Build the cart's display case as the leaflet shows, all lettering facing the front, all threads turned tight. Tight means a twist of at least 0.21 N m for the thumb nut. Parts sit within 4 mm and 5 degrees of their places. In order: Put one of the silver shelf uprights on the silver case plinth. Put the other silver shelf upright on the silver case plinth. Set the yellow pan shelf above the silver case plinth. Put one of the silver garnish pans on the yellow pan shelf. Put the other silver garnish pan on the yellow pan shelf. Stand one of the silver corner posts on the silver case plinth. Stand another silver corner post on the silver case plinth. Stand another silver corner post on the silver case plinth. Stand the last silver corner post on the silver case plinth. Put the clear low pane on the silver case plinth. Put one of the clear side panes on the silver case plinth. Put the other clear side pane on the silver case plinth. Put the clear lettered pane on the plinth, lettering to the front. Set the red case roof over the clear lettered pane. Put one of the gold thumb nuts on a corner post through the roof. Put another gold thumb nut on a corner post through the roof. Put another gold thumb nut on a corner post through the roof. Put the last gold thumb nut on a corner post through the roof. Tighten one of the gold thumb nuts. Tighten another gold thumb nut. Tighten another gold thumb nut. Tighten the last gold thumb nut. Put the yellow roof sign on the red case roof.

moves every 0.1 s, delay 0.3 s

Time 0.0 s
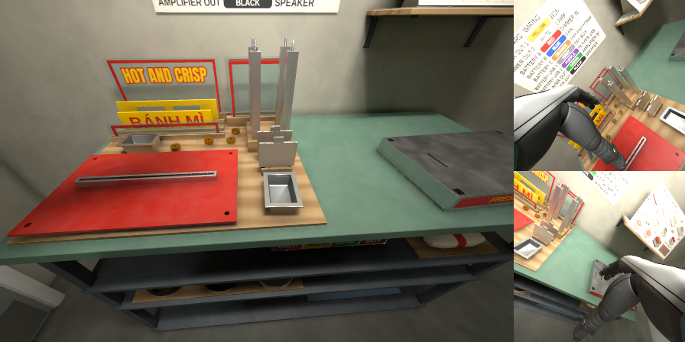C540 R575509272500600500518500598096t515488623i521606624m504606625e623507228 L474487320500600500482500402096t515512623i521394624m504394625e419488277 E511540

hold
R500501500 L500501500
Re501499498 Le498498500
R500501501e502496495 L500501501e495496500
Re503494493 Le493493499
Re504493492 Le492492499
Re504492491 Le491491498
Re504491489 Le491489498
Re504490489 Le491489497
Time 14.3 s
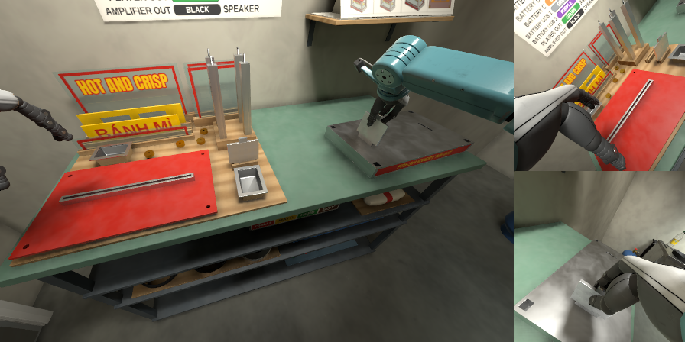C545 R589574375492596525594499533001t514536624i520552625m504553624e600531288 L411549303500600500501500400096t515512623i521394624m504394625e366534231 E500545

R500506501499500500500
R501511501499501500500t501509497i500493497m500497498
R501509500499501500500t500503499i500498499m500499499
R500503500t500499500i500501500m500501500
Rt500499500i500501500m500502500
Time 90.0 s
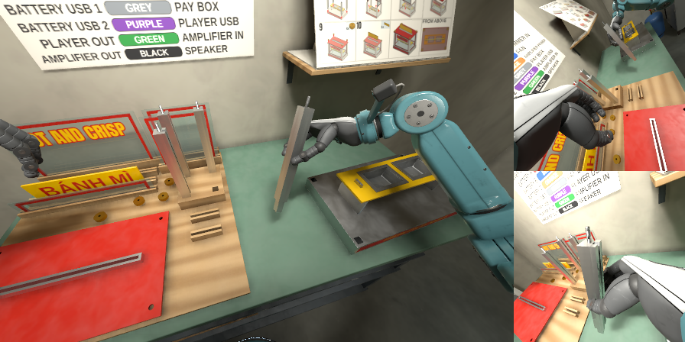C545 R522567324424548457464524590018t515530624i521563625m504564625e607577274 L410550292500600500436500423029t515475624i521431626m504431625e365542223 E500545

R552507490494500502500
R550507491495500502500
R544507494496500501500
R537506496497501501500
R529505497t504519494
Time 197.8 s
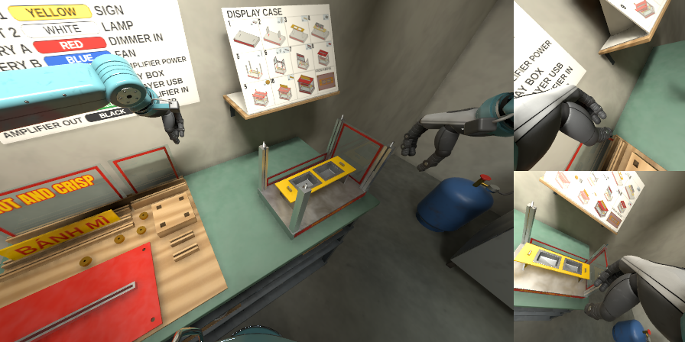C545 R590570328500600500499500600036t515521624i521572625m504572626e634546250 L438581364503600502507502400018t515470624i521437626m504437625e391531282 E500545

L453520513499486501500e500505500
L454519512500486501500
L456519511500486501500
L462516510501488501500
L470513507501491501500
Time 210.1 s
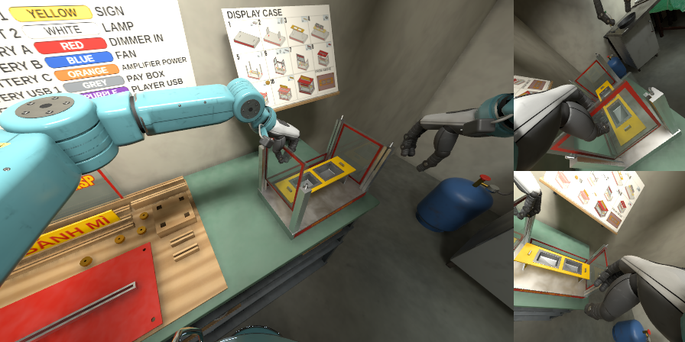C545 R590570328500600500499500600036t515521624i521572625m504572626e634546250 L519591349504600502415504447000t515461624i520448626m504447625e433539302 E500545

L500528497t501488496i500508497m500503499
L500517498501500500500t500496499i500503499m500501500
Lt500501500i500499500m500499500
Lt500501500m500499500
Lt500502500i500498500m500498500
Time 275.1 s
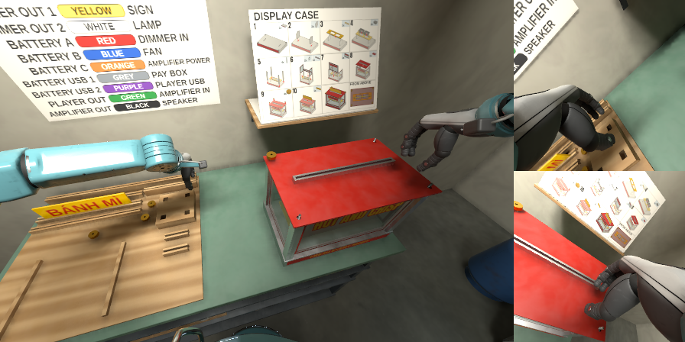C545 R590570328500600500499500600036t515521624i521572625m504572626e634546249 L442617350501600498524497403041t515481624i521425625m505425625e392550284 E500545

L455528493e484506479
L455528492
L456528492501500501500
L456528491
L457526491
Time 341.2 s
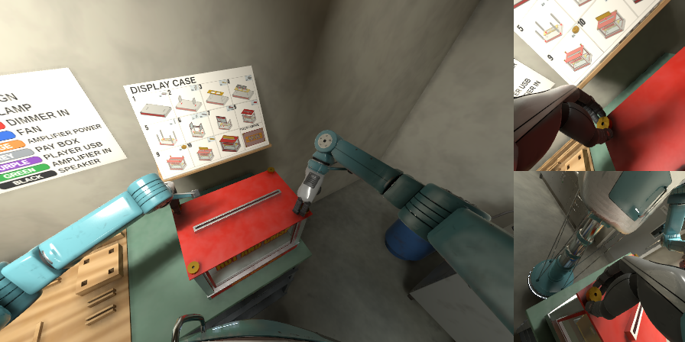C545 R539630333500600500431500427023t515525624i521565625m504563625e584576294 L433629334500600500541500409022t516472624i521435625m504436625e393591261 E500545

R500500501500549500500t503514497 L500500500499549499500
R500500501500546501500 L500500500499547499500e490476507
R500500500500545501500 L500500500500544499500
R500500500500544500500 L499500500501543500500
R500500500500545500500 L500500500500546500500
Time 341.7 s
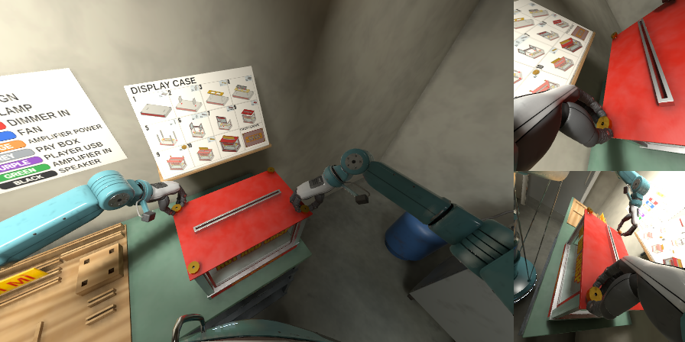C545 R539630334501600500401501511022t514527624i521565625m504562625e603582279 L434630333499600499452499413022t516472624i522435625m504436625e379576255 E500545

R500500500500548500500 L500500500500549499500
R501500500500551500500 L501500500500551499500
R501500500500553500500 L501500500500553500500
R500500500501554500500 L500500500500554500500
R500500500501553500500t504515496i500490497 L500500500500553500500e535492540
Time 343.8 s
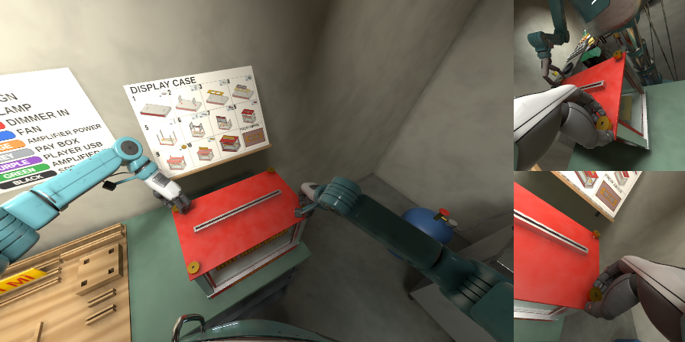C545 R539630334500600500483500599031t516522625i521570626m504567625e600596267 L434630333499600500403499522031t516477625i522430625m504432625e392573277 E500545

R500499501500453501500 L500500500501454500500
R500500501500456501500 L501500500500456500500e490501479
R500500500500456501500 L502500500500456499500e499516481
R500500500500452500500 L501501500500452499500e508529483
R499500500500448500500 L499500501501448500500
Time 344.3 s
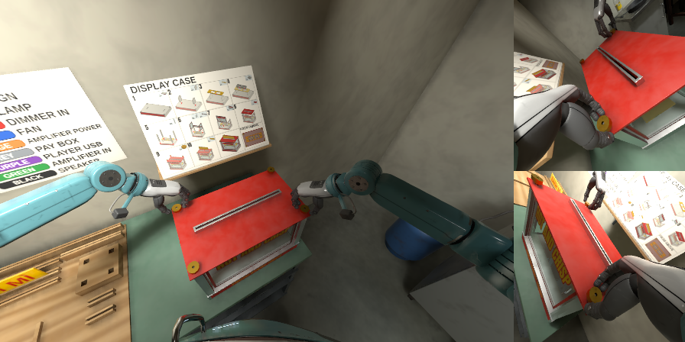C545 R539630334500600500412500547035t516522625i521572626m504572625e610583271 L433629333498600500422499437035t515478625i521428625m504428626e378570260 E500545

R499499499500446500500 L498499502501446500500
R499499499500446500500t499504500i500496500m500498501 L498500502501445500500t500496500i500503500m500503500
R499500500500446500500t499506500i500494500m500495501 L499500502500445501500t500494500i500505500m500506500
R500500500500450500500t500506500i500494500m500495500 L499500501500449501500t500494500i500505500
R500500500500469499500t500501500i500494500m500494500 L500500500500468501500t500494500i500505500m500506500
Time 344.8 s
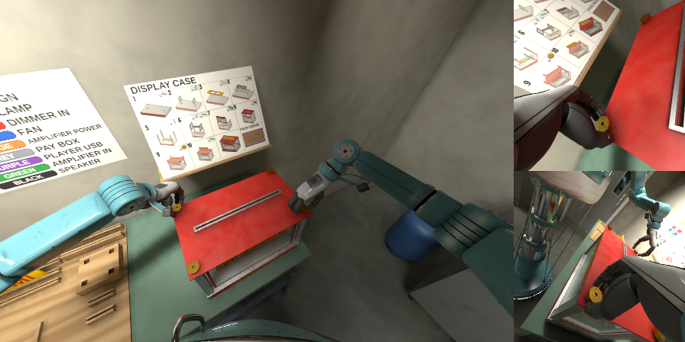C545 R539630334500600500409500459035t516522625i521572626m504572625e598579285 L434630333500600500502500400035t515478625i521428625m504428626e383583254 E500545

Ri500498500m500494500 Lt500500499i500505500m500506500
R500501499501499499500m500494499 L500500499499500501500i500500499m500506500
Rm500494499 Lt501494498i500502499m500501499
Rm500494499 Lt502487498i500504499m501500499
R501500501500504500500t500504499i500497499m501500500 L500500501500503500500t502485497i500507499m501501498
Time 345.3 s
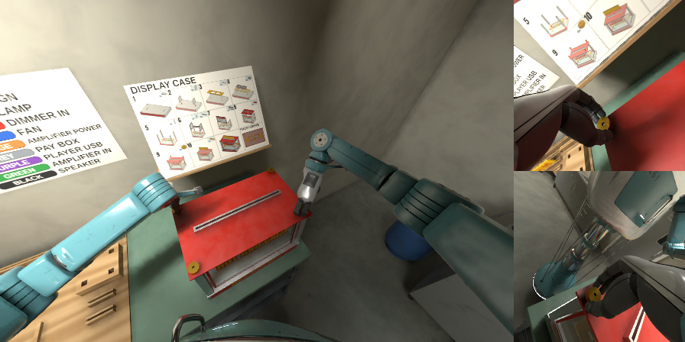C545 R539630333500600499446499416026t516524625i521566626m504564626e581574296 L433629333500600500557500418025t514475625i521434626m504436626e397595260 E500545

R501500500500521500500t500509498i500494498m501500499 L500500500500521500500m500503499
R500501500500540500500t501514497i500491498m501498499 L500501500500540500500t501489497i499508498
R500501500500551500500t502516496i499490497m500495498e543513472 L501501499500551500500t500488497i499509498m500504499
R500500501500553500500t503516496i499490497m500494498 L501501499499553500500t500487496i499510497
R500500501500551501500 L501501499499552499500t500485496i500511497m501505498
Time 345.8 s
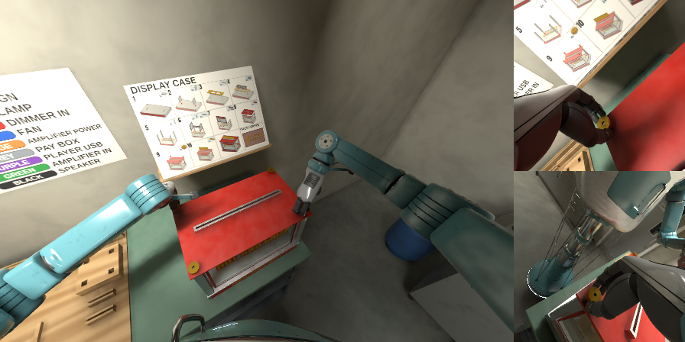C545 R539630333500600500429500429023t514525625i521564625m504562625e585575294 L433630333499600500538500408022t516472624i521433626m504436625e394593259 E500545

R500500501500549501500 L500501499499549499500e481469502
R501500500500547501500m500496498 L500500499500546499500
R500500499500545501500 L499500500500545499500
R500500499500546500500e509514476 L500500500500546499500
R500500500500548500500 L501500500500549500500
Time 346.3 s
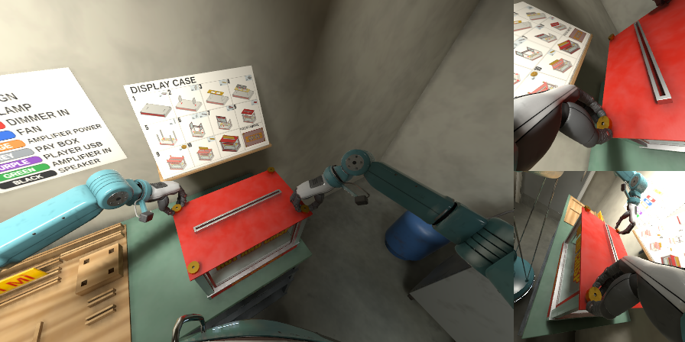C545 R539630334501600500401501514021t514526624i521564625m504561625e605580279 L434629333499600499449499414022t515472624i522434625m504436625e379577254 E500545

R500500500500551500500 L501500499500551500500
R500500500500553500500 L501500499500553499500
R500500500500554500500t505516496 L500500499500554499500
R500500500501555500500 L500500499500555500500
R500500500501548500500 L500500500500548501500e532490537
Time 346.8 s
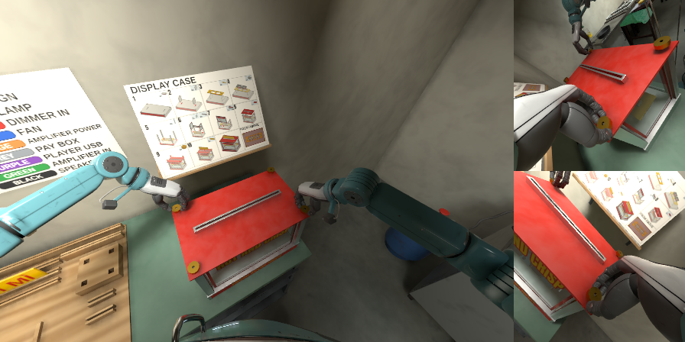C545 R539630334500600500448501586021t514526624i521564625m504561625e609587268 L433629333500600500401500485022t515472624i522434625m504436625e383575265 E500545

R500500499500529500500 L500500500500529501500
Rt502510498i499493498m500497499 Lt500490498i499506498m500503499
R499500499499501499500t500502500i500498500m500499500 L500500499500501501500t500498500i500502500m500501500
R499500500500492499500t499499500i500501500m500501500 L500500499500492501500t500501500i500499500m500499500
R499500500500473499500t500499500i500501500m500502500 L500500500500473500500t500501500i500499500m500498500
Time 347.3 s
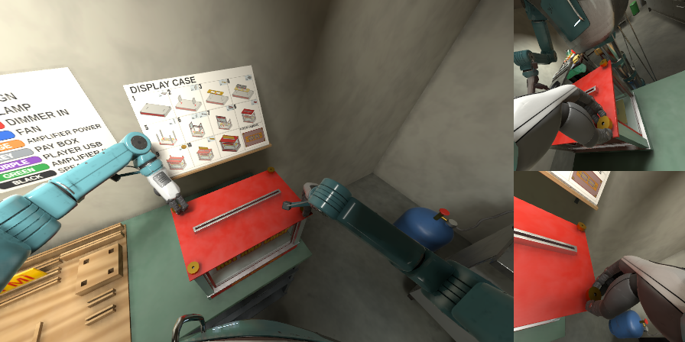C545 R540630334499600501521500598022t516526624i521564625m504561625e593599267 L433629333501600500418501557022t515472624i522434625m504436625e398573282 E500545

R499500500499456500500t500498500i500502500m500503500 L500501500500456500500t500501500i500498500m500498500
R500500499499448500500t500498500i500502500m500503500 L500501499500448500500t501502500i500497500m500497500
R500500500500446500500t500495500i500506500m500508500 L500500500501446500500t501505500i500495500m500494500e466497460
R500500500500447501500t500497500m500508500 L500499501501446500500t500504500i500496500
R500500501500449501500t500499499m500506500 L501499501500448499500t500502500e479497467
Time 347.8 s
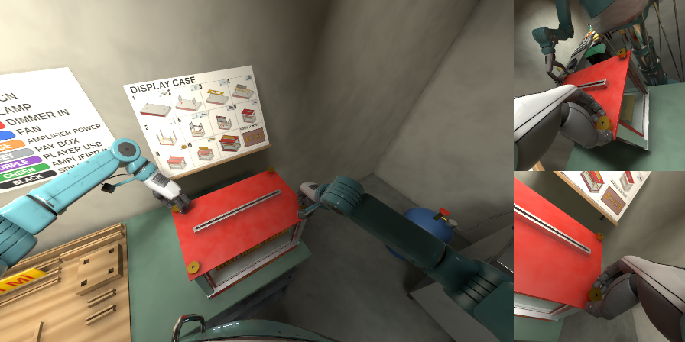C545 R539630334501600500476501597027t515523625i521567626m504564625e601595267 L434630333499600500401499515027t515475625i522432626m504434626e392574276 E500545

R501500501500450501500 L501500500501450499500e490511470
R500499501500450501500t500501500 L501500500501451499500e502526473
R499499500500449500500 L501500501501449499500i499500500e511533479
R499499500500447500500 L499500502500447500500
R499500500500446500500 L499499502500446500500
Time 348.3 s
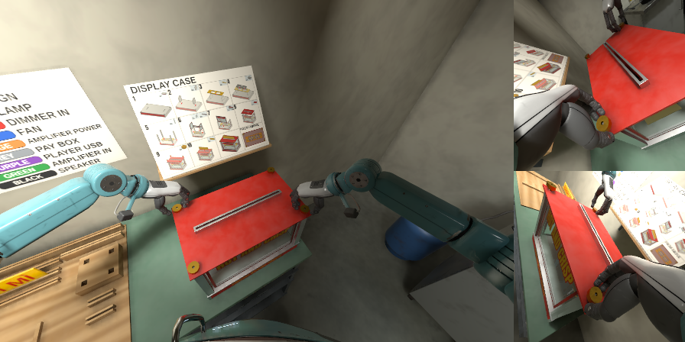C545 R539630334501600500407500537036t515521624i521572626m504572625e609582272 L434630333499600500430499428035t515479625i522428626m504428626e379575257 E500545

R499500500500446500500t500503500i500496500m500498500 L499499502501445500500t500496500i500503500m500503500
R500500499500446500500t500506500i500494500m500495500 L499500501501445501500t500494500i500506500m500506500
R500500499500448500500i500494500 L500500500500448501500t500494500
R500500500500466499500t500505500i500493500m500495500 L501500500499466501500t500499500i500506500m500506500
Rt500499500i500493500m500495501 Li500506500m500506500
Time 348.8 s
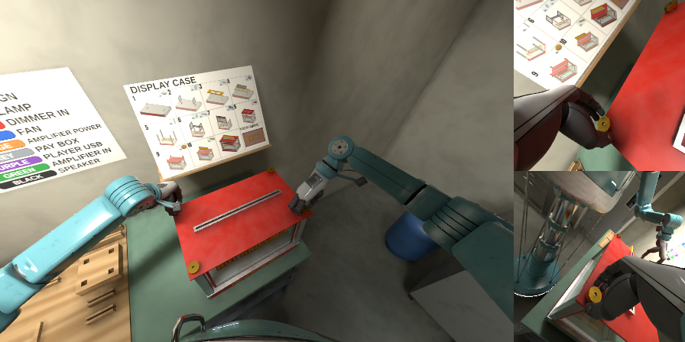C545 R539630334499600500418500443033t515523625i521570626m504571625e594578288 L433629333501600500521500402033t516477625i521429626m504429626e390592253 E500545

R500500500500499499500i500498499m500495500 L500500500500499501500i500501500m500506500
R500500500500502499500m500495500 L500500499500502500500m500506499
R500501500500501499500m500494499 Lt501495499i500504499m500501499
R500501500500502500500m500495500 L501501500500502500500t501489497i500508498m500502498
R500500500500518500500t499504499m501500500 L501501500500518500500t500488497
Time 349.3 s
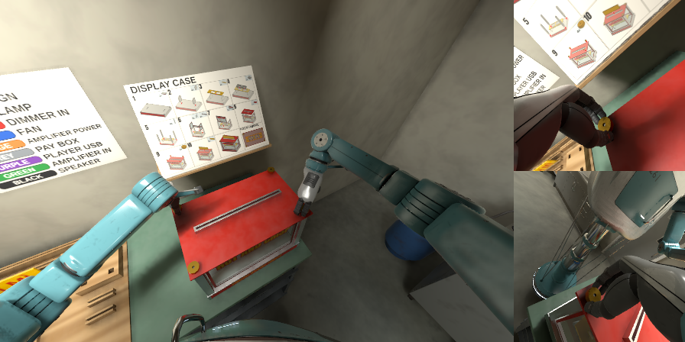C545 R539630334499600500446499416026t516523625i521565626m504563626e581574296 L433629334500600500557500418025t515477625i521435626m504438626e402600258 E500545

R501500500500539500500t500510498i500496499m501499499 L501500500499539500500t500488498i500508498m500504499
R501501500500550500500t501515496i499492498m501498498 L501500499499551500500t500488498i500509498
R501500500500553500500t503516496i499490497m500495497e543512467 L501500499500553500500t501486497i499510497m500505499
R501500500500554500500m500495498 L500501499500553499500t501485496i499511497
R501500500500553501500 L500501499500552499500t501484496m501505498
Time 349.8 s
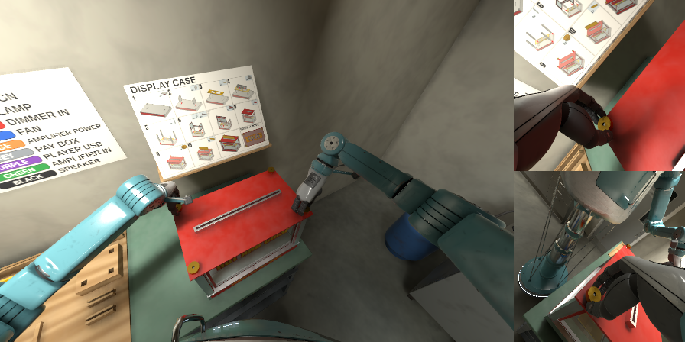C545 R539630334500600500418500442023t514525624i521565625m504561625e588577291 L434629333499600499522499402023t515475625i521436626m504438625e395596255 E500545

R500500500500550501500 L500500499500550499500e483468512
R500500500500548501500 L500501499500548499500e491471519
R500500499501548501500e509515475 L499501500500548500500
R500500499501550500500 L499500499500550500500
R500500499500552500500 L500500499499552499500
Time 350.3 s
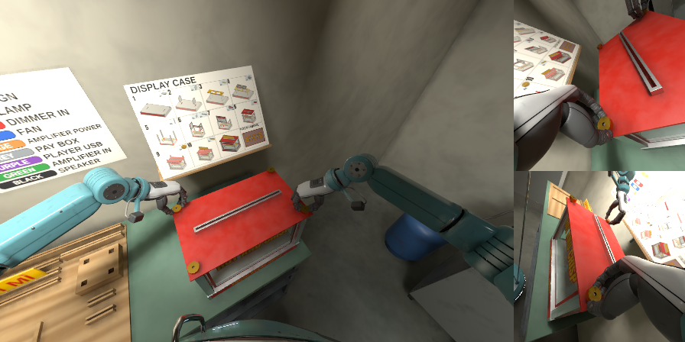C545 R539630334501600499405501532021t514526624i521565625m504560625e607581276 L434629333499600500433499425022t515474625i521436626m504438626e380579254 E500545

R499500500500553500500 L500500499500553500500
R499500500501554500500 L500500500500554500500
R500500500501555500500t504514497 L500501500500554500500
R499500499501545500500 L500500500500544500500
R499499499500524500500 L499500500500523501500
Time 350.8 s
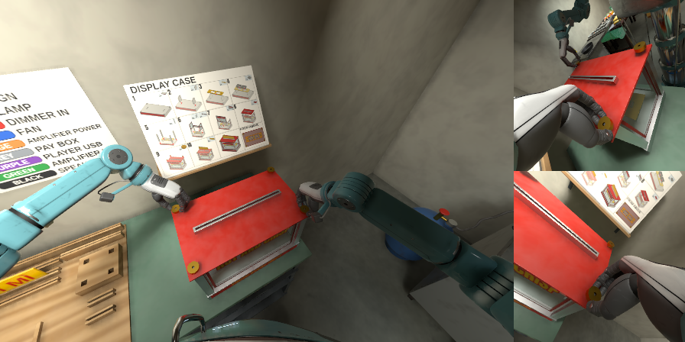C545 R540630334500600499470501595021t514526624i521565625m504560625e606591266 L433629333500600500400500509022t515474625i521436626m504438625e388577269 E500545

L499500500500507501500
hold
hold
R499500500
hold
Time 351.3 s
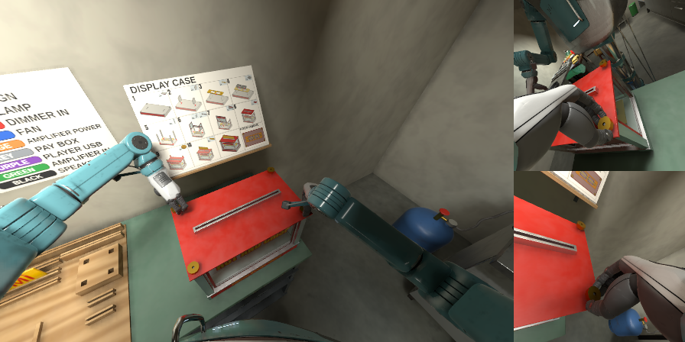C545 R540630334499600500521500598021t515526624i521565625m504560625e592600267 L433629333500600500418500557022t515474625i521436626m504438626e399575282 E500545

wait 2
R499500500500501500500t502508498i500494498m500498499 L499501499500501500500t500491498i500507498m500503499
Rt500501500i500499500m500499500 L498500499t500499500i500501500m500501500
R499500500500500500500t500499500i500501500m500501500 L498500500500500500500t500501500i500499500m500499500
R499500500500495500500t500498500i500502500m500502500 L499501500500494500500t500501500i500498500m500498500
R499500500500477499500t500498500i500502500m500502500 L500501500500477500500t500502500i500498500m500498500e482502483
R499500500500458500500t500498500i500503500m500503500 L500501500500459500500t500503500i500497500m500497500
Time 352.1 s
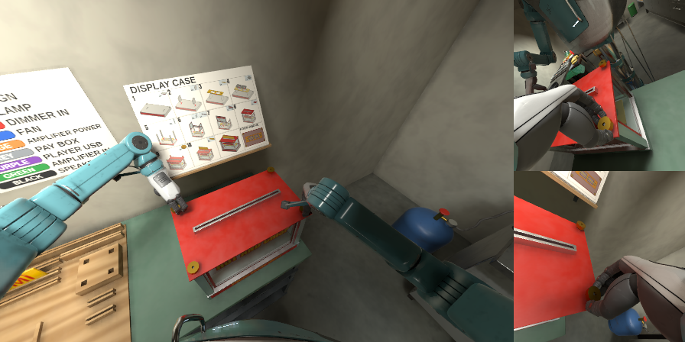C545 R540630334500600500521500598022t515525624i521566625m504561625e592600267 L433629333500600500418500557024t515475625i521435626m504438626e399575282 E500545

R499500499500449500500t500496500i500505500m500510500 L500500500500449500500t500506500i500493500m500491500
R500500499500447500500i500503500m500511500 L500499500501446500500t500503499i500495499m500492499
R500500500500447501500t500498500i500502500 L500499500501447500500t500500499
R501499502500448501500t500501500m500503500 L501500501501448499500m500499500
R501499502500450501500t500501500m500499500 L502500501501449499500e485499472
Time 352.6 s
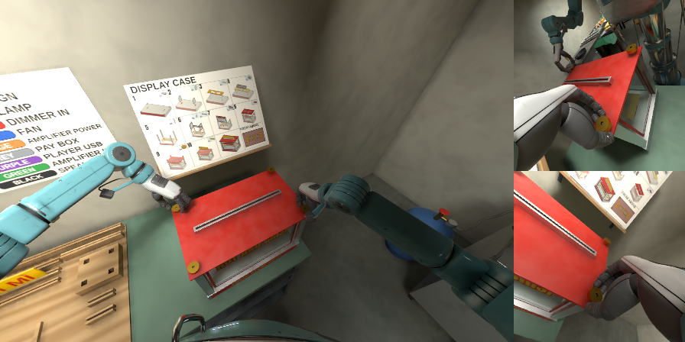C545 R539630334501600500460500592032t515522624i521570625m504568625e603594266 L433630333499600500400499499034t515480625i521429626m504431626e389577272 E500545

R500499501500451501500 L502499500501451499500m500501500e497515474
R499500500499450500500 L501499500500450499500e509530478
R499500500500447500500 L499501501500447499500
R499499500500446501500 L499500502501445500500
R499499500500446500500t500501500m500499500 L499500502501445500500m500501500
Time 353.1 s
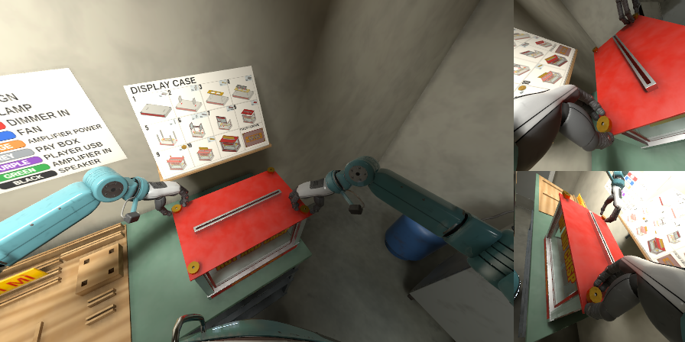C545 R539630334500600500403500523035t515521624i521571625m504572625e608582274 L434630333499600500441499419036t515479624i521428625m504428626e380578255 E500545

R500500499500446500500t500505500i500496500m500495500 L499500501500446500500t500496500i500504500m500505500
R500500499500446499500 L499500500499447501500
R500500500500462499500t500505500i500496500m500495500 L500500500500462501500i500504500m500505500
R500500500500484499500t500499500i500496500m500495500 L501500500500483501500t500502500i500504500m500505500
Ri500496500m500495500 L501500499499497501500i500504500m500505500
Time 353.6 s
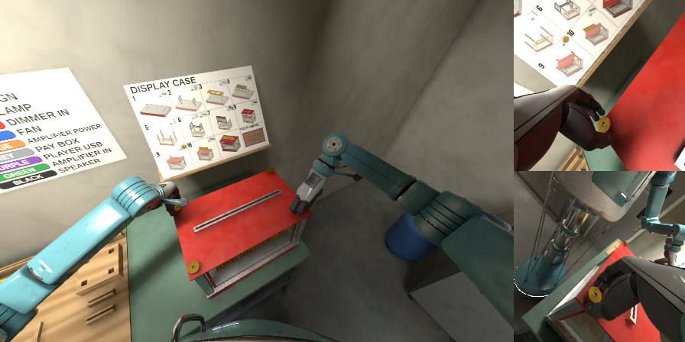C545 R539630333499600500427499431031t515524624i521570625m504569625e590577291 L433630333501600500535500406032t515477624i521429625m504431625e394595253 E500545

R500500499501501499500i500501500m500495500 Li500504500m500505500
Ri500502500m500495500 L500501500i500504500m500505500
R500501501500501500500m500495500 L500501500500501500500i500505500m500501500
R500501501500515500500t500503500i500499500m500499500 L500501500500515500500i500502500
R500500500500536500500t500507499i500496499m500499499 L501501500499536500500t501496500m500502499
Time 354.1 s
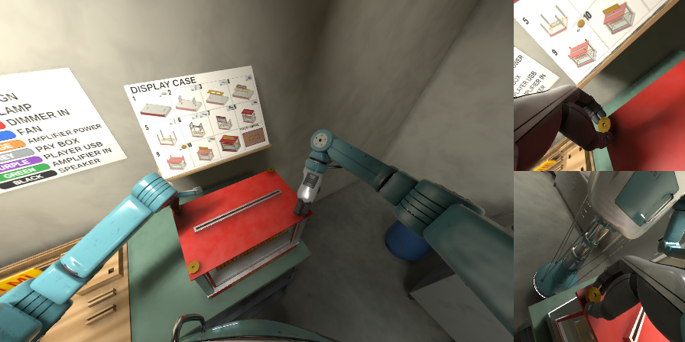C545 R539630333500600500445500416026t515523625i521566625m504562625e581574295 L433629333500600500557500418027t514478624i521435625m504438626e403600258 E500545

R501500500500549500500t500511498i500493499m500499499 L501500499500549500500t501490499i499504499m500503499
R501500500500553501500t501511497i500493498m500498498 L501500498500553499500t501488498i499506497m500504498
R501500500500553501500t503511497i499493498m500497498e540510466 L500500498500553499500t500489498i499508497m500504498
R501500500500553500500t504512497i499492498m500496498 L500500499500553499500t500489498i500510497m500505498
R501500499500552500500t504513497 L501499500500552499500t499489497e482468512
